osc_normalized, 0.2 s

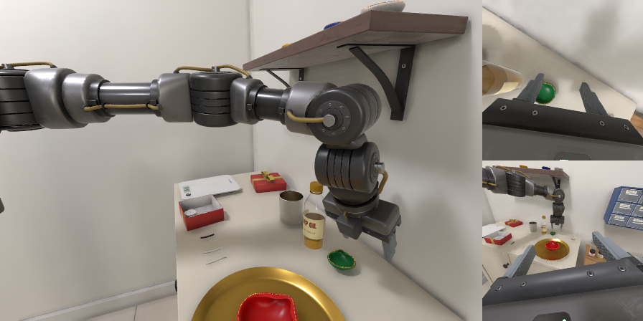R 442 -9 270, 48 87 -7, 84 -43 33, 110. L 687 512 71, 22 43 -87, 90 -44 1, 70. Camera 652 75 365, -46 84 -30, 88 47 -5

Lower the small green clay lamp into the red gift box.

[0.000, 0.000, 0.000, 0.000, 0.000, 0.000, -1.00, -0.078, -0.039, 0.000, -0.059, 0.024, 0.179, -0.28]
